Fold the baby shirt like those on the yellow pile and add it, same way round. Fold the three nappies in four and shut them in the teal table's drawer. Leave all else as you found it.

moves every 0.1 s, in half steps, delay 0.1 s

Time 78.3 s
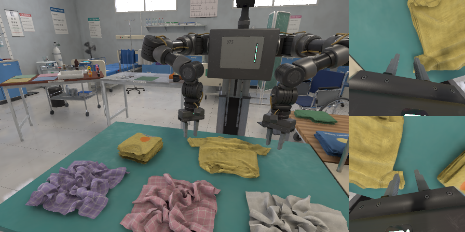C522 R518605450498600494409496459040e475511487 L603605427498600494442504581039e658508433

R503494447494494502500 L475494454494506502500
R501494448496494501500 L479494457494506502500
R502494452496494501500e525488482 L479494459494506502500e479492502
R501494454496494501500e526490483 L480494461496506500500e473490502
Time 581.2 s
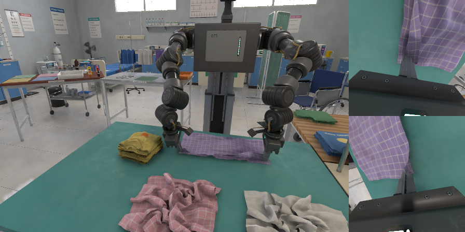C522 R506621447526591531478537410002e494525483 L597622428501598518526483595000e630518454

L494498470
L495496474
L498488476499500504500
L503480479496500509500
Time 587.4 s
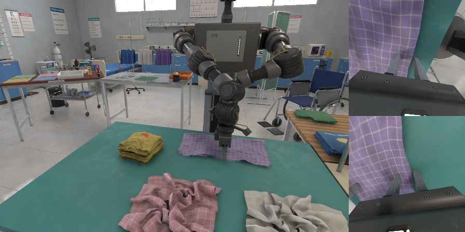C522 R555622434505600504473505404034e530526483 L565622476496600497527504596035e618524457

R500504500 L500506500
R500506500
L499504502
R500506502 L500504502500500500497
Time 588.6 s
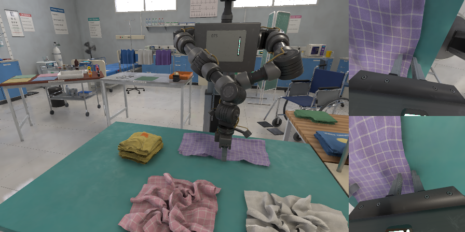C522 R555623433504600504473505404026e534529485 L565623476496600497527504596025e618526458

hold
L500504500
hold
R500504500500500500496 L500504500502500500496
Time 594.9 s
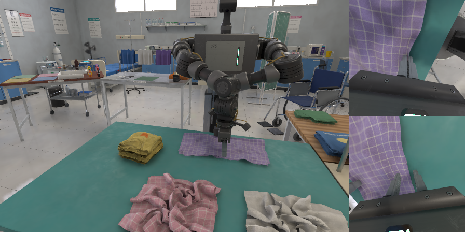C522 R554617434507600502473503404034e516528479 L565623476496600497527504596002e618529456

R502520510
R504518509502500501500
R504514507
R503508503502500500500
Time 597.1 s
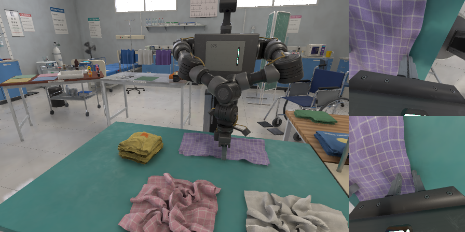C522 R555623436506600503473505404024e518532480 L565623476496600497527504596002e618529456

R501504506502500500495
R501504506
R501504504500500500496
hold
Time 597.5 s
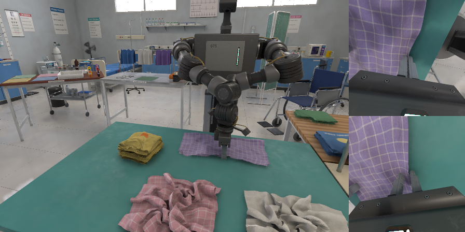C522 R556623437506600504473505404015e518532480 L565623476496600497527504596002e618529456

R500504502500500500496
R501504504
R501504504500500500497
hold
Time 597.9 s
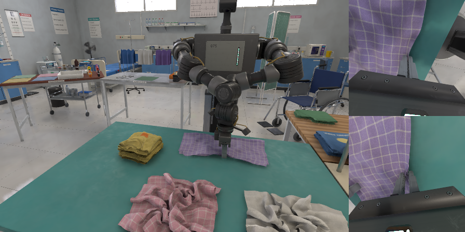C522 R556623437506600504473505404007e517532480 L565623476496600497527504596002e618529456

R500504502500500500497
hold
R500506502
R499504504
hold
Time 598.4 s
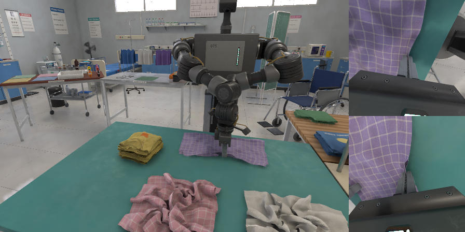C522 R556623438506600503473505404002e517532480 L565623476496600497527504596002e618529456

hold
hold
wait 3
R500498500 L500496500502500501500
R500490500496500499500 L500488500505500503500
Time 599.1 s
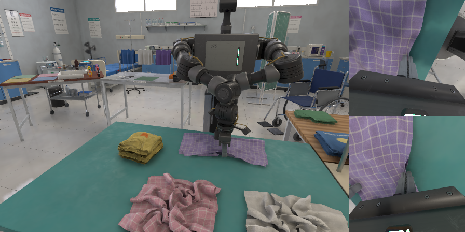C522 R556623438506600503473505404002e516532480 L565623476496600497527504596002e618529456

R500480500493500498500 L500478500505500503500
R498470500491500498500 L500470500505500505500
R498464500493500498500 L499464502505500505500
R500460500495500497500e474468496 L500460500505500505500
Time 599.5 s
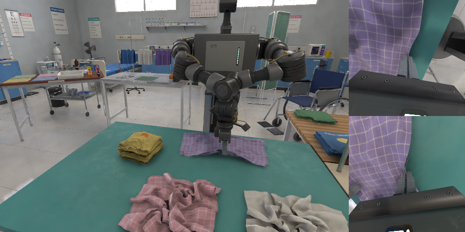C522 R556619438507600499474501404002e511530479 L565619476494600500526501596002e620527455

R500454498497502497500e476458496 L500454500503500505500
R500448500499502496500e477458498 L500448500503500505500
R496436499499502494500e470450497 L498436499501502506500
R495426497499502494500e473440499 L497428497501502506500
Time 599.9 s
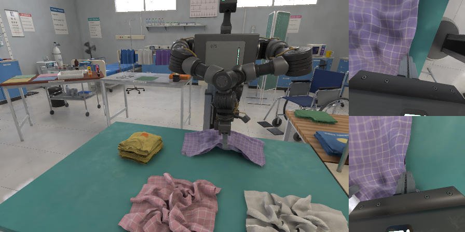C522 R556611438509600497473500404002e507524478 L565610476490599503526500596002e624522454

R493418498499502494500e471436499 L495418497501502506500
R493412498499502494500e472438503 L497414497501502506500
R493410496500502492500e472430505 L495410497501504506500e521426501
R493410496500502492500e475426508 L495410495501504506500e520414505
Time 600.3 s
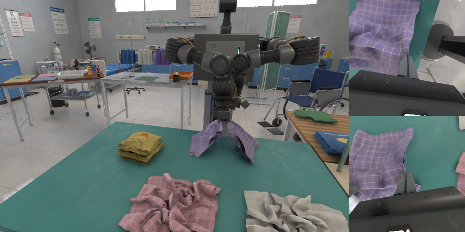C522 R555595438513599496471500404002e501513478 L564595475486599503528501596002e628512453

R491412496500502494500 L495412495501504506500e519412510
R493416498499504494500 L495416495501504506500e521424511
R493422496499504494500 L495424497501504506500
R495432495 L495432497
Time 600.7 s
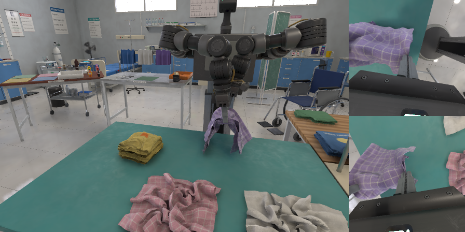C522 R553579437517598495469501405002e497500480 L563579474482598504530501595002e631497454

R495448495499502496500e490458511 L497448497501502504500
R495460497e496460509 L497460497
R496478501e496472507 L500478498
R500490500 L500490500
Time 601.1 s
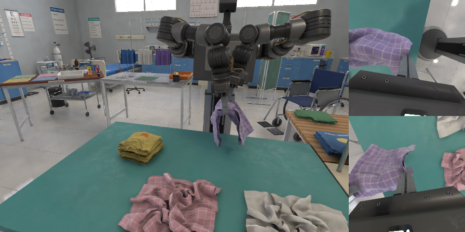C522 R552570436520598494468501405002e494493482 L563569474480598505531501595002e634489456

hold
hold
hold
hold
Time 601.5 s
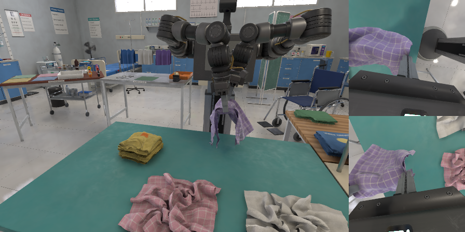C522 R552569436520598494468501405002e495491482 L563569474480598505531501595002e634489456

hold
hold
hold
hold
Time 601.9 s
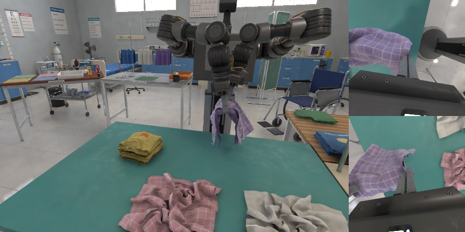C522 R552569436520598494468501405002e495491482 L563569474480598505531501595002e634489456

hold
hold
hold
hold
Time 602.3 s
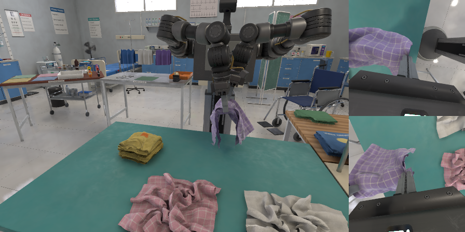C522 R552569436520598494468501405002e495491482 L563569474480598505531501595002e634489456

hold
hold
hold
hold
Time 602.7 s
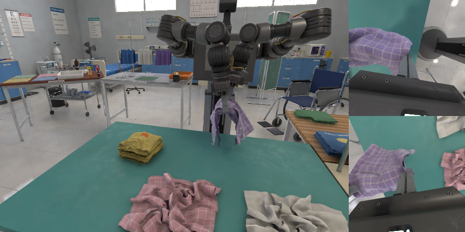C522 R552569436520598494468501405002e495491482 L563569474480598505531501595002e634489456

hold
hold
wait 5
R496498499501504498500 L501498498498504499500
R489498499503508497500 L502498493495508497500
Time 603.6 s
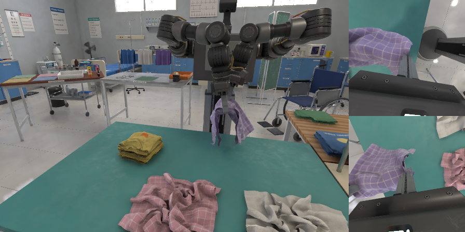C522 R552569436520598494468501405002e495491482 L563569474480598505532501595002e634489456

R483496498503512497500 L503496489491510496500
R481496497503514497500 L502496485488514495500
R478496495503516497500 L504496483486516495500
R476496496505518495500 L505496480484520496500
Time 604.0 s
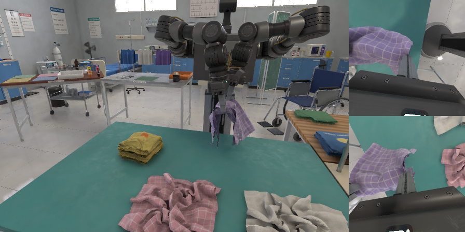C522 R549568435521598495461504408002e492492483 L563568472483599501539506592002e633487457

R474496496505522495500 L504496476482522494500e486470512
R472496495505524495500 L504496474482524494500e484458517
R470496495505524495500 L503494472482526492500e484460517
R467496494507526494500 L503494472482526492500e486472512
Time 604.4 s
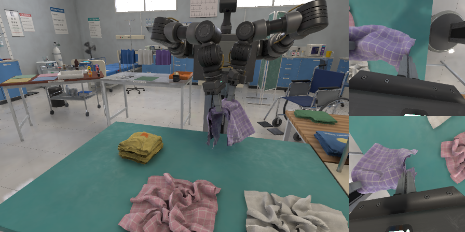C522 R545568434524597495449508414002e488493484 L564568467486599492551514585002e630482459

R467496494507526494500 L502496468482528492500e487486507
R469496493509528494500 L502496467482528492500e489486507
R467496494509528494500 L502498467482530492500e489488507
R467496494509528494500 L500496467482530492500
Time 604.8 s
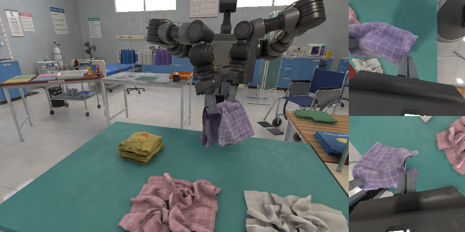C522 R538567433527596495435514425002e482494485 L564567461489598483567520572002e628478460

R468498496507528494500e477496508 L500496467483530492500
R472498495507526494500e480490509 L497496466483530492500
R474498494507526494500e480492509 L497498466483528492500
R474498494507526494500 L495500466486528493500
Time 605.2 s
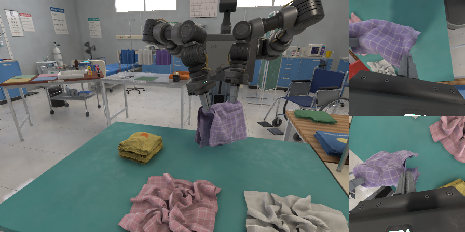C522 R533567432529595495424520438002e478494486 L564566455490596475580523555002e626476461

R476500494507526496500 L493500467486528493500
R476500494505526497500 L491500463488530495500
R478500493501528498500 L488502460489532497500
R476502494497532497500 L486502454489536499500
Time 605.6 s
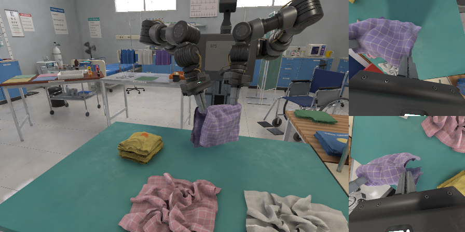C522 R528567431531595493415525453002e474495488 L563566448488594469590523537002e625476462

R476504494495534497500 L485504448488538501500
R474506494491536496500 L484504444488540503500
R476504494489536497500 L483504442489540505500
R476506494486538495500 L483506440487542505500
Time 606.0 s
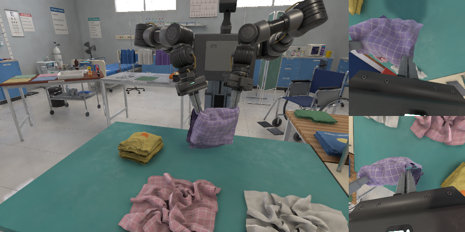C522 R523567430530594483407525472002e467498490 L560567438480592466596525512002e629479460

R478506495484536494500 L481508441485542508500
R478508495482534494500 L481508443485540508500
R478508495480532493500 L482508447485538508500
R480510495480530493500 L485508450484534508500
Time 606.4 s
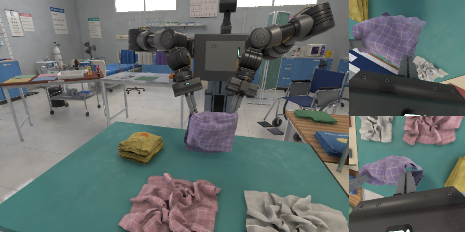C522 R519569429528590466404526491002e458502495 L556569427467588466594529485002e635485457

R483512496480526493500 L487512456484530508500
R487512497480522495500 L488512462484526508500
R491512498480518495500 L491512471484522508500
R494514500481514497500 L495512479484518508500
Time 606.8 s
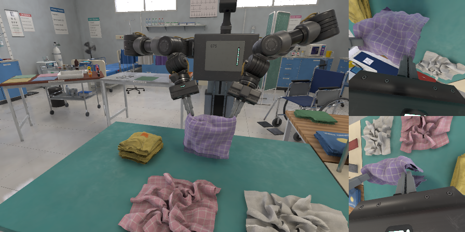C522 R516571428524584451405530503002e452508499 L554571419456583464588531464002e640490455

R497516503481508499500 L498516492485512508500
R500522506482504501500 L500520502487508505500
R503530514482502501500 L502528514487504505500
R506540523482500501500 L506538523485504506500
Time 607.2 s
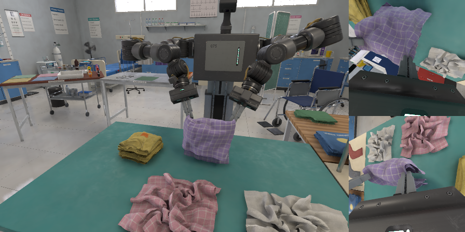C522 R516574428522577440405531505002e448513502 L553574418450577460584531455002e644495454

R508546531482500503500 L510546530484502508500
R509550537482498503500 L511552536482502509500
R510554541482498503500 L512554538482502509500
R510554541482498503500 L510554541483502506500
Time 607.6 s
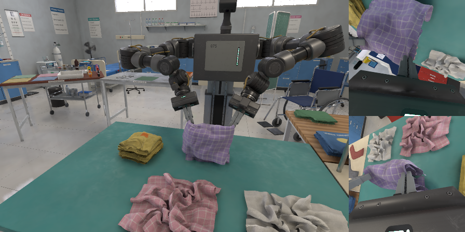C522 R517583434522569431405530501002e445522505 L555583424446570453582530450002e648503453

R510552541485498504500 L510552539485500506500e515554500
R509546537486498503500e489554528 L509546537487500505500e512550499
R509536529490498502500e492544525 L508538531489500505500e510548499
R507526521492498502500e493538522 L506528523492500502500
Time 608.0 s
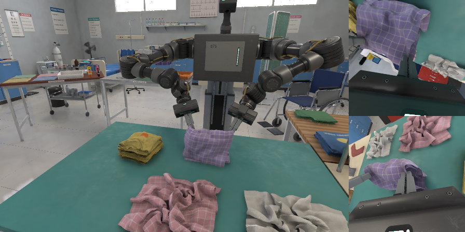C522 R519592441521563425404528497002e442534511 L557592431443563447580528447002e651514453

R505516511e497524513 L503516514
R501508506 L501506506498500500500
hold
L500500500
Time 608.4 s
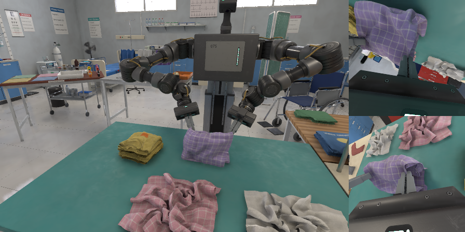C522 R520595443521561424404527495002e441539514 L557595433443561445580527447002e652519453

hold
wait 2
R502502510498500500500 L502502510498500500500
R504506517496500501500 L504506517496500501500
R507512529494500501500 L509512529495502503500
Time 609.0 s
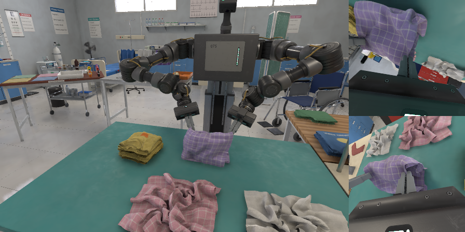C522 R520595443521561424404527495002e441539514 L557595433443561445580527447002e652519453

R509516535492498502500 L511514534493502504500
R512520540490498502500 L512520540491502504500
R513520542490498502500 L511522543491502504500e526566514
R512522540490500501500 L509522541491502504500e530580519
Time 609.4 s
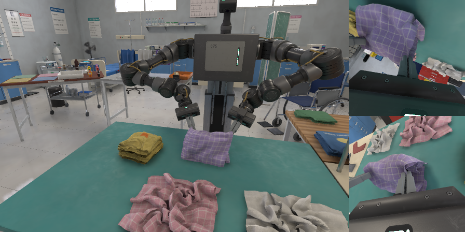C522 R521598450521558421404526493002e439547519 L559598439441558443579526445002e655525454

R510522539490500501500 L510522539491500504500e529584524
R509526537492500500500 L509524537493500504500e528590530
R509526535492498502500 L511526536492502502500e528594536
R509530535492498502500e524568544 L511530534492502502500
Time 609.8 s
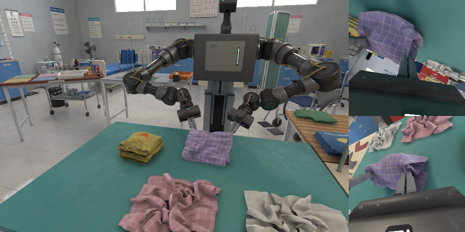C522 R524602457521554418404525492002e441561528 L561602447440553440578525443002e660540458

R509532535492498502500 L511534534493502504500
R508532533492500500500 L508534533493502504500
R506532530492500500500 L507532529
R506526523 L506524523494500501500
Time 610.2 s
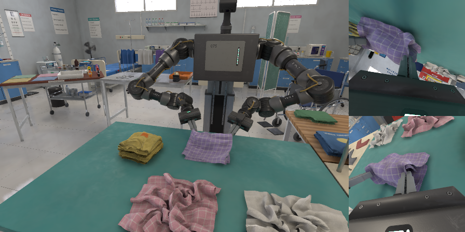C522 R525608464522550416403524489002e445573537 L563608453438550439577524441002e663556465

R504520517496500501500 L506520517e506548530
R504510509 L503512512
R501506504498500500500 L503504503498500500500
R500500500
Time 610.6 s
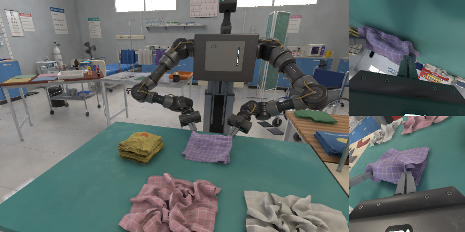C522 R526613467522548415403523489002e448579542 L564612457438548438577523441002e664565470

L500500500
hold
L500500500500500500510
R500500500500500500504 L500500500500500500505
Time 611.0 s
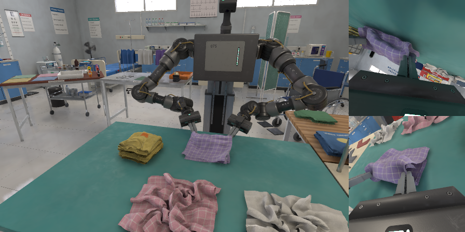C522 R526613467521547415403523489002e448579542 L564612457438548438577523440002e664565470

R500502500502500500506 L498502500502500500505
R500504502 L498504500
R500504502504500499505 L500504502504500499508
R500504502504500499500 L500504502504500499500
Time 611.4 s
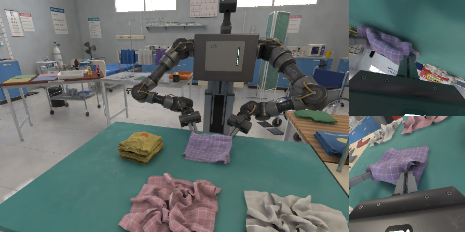C522 R526613467522548415403523489006e448579542 L564613457438548438577523441004e664565470

R500502502504500499506 L502502501504500499514
R501502504504500499500 L501502504504500499500
R500500502504500499505 L503500503504500499510
R499498502504500499500 L503500503504500499500
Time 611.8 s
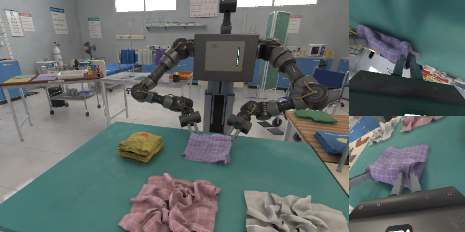C522 R526614468522550416404524489017e447578541 L564613457438550439577524441018e664564470

R499500504504500499503 L505500503504500499503
R498500507504498499500 L505500503504500499500
R498500507504500499500 L505500505504500499500
R496498509504500499500 L508498506504500499500
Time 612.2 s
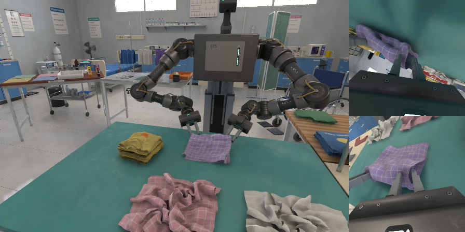C522 R526614469522552417404525490025e446577541 L565613458439552441577525442027e665562469

R497496513504500499500 L509496510504500499500
R494490518506500499500 L514492513506502499500
R495486522506500499503 L515486517506502499500
R494482524506500499500 L517482518506500499500
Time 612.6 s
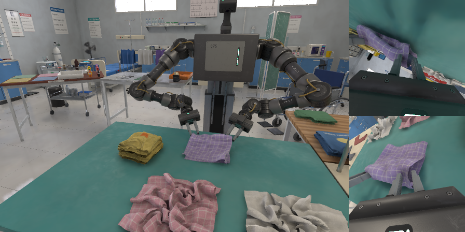C522 R525613471523554419404526490025e444575541 L567613460439554442578526442027e667561469

R496480526505500497500 L518480520506500499500
R494478524508500498500 L517478518508500498500
R493478522508500498500 L516476514508500498500
R496478516508500498500e480462480 L511476512510500498500e513454480
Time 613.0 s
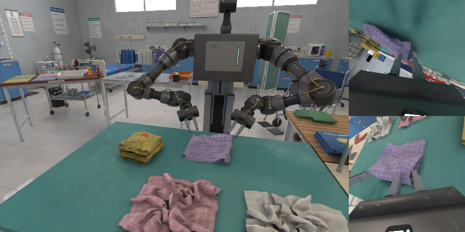C522 R524609476524557421404528492028e442574543 L570609463439557445578527443027e670557468

R496478509510498499500e474444463 L510478506512500497500e504438476
R504476501510494499500e472410431 L506478500514498498500e488410460
R502478500511494503500e472376406 L503480497518494497500e466386449
R497480497512494507500e483344385 L501480496520492499500e445368446
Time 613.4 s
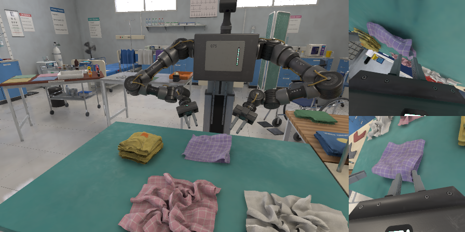C522 R524605478525561425405529492028e438564538 L572605464440561448578530446027e671547464

R489482497513494511500e503322373 L504482491520490499500e432366453
R489484497513492511500 L506486492522490498500e431376464
R491484496513490511500 L504484491524488498500e431386472
R490482492516488514500e589300380 L503480489528484497500e432390484
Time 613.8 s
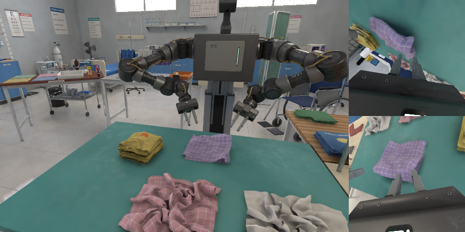C522 R523601476525567430404525489028e437536517 L572601463443567453581536454027e661525455

R487480489519486518500e599312404 L502476485532480496500e439400489
R484476486520482522500e591338435 L502474483536476495500e458416496
R484478487520482522500e564382467 L502476483536474495500e472434503
R488478486520482520500e540416488 L500478485532474496500
